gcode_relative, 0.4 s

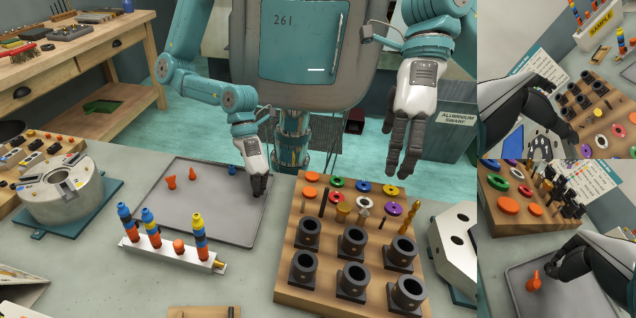R 354 -45 29, 0 0 -100, 87 50 0, 4, tips 16 33 124, 16 60 126, 7 44 74. L 417 193 248, 0 0 -100, -100 0 0, 96, tips 15 12 123, 21 -106 124, 4 -106 125. Base. Camera 844 64 533, -74 -23 -63, -28 96 -2

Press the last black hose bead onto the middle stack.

T1 G91 G1 X0.8 Y-0.5 Z10.0 A0.0 B0.0 C0.0 S0.0
T1 M100 (thumb) 0.5 9.9 -3.6
T1 M100 (index) 1.1 -9.9 -4.4
T1 M100 (middle) 0.0 0.0 -3.1
